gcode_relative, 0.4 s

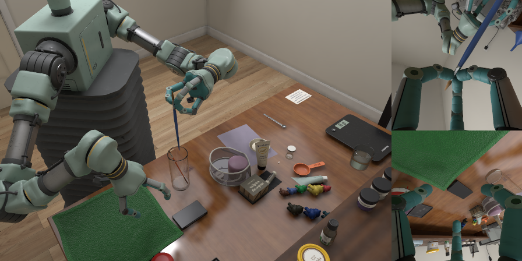R 364 -424 136, 34 18 -92, 46 83 33, 92, tips 0 -54 146, 47 27 146, -47 27 147. L 422 -261 340, -50 -87 -5, 48 -23 -84, 4, tips 0 9 132, 11 -7 132, -7 -3 132. Camera 599 -945 862, -13 74 -66, 99 14 -4

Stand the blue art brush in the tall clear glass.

T1 G91 G1 X0.0 Y0.0 Z0.0 A0.0 B0.0 C0.0 S92.6
T2 G91 G1 X0.5 Y0.7 Z-62.5 A0.0 B-0.7 C0.0 S0.0
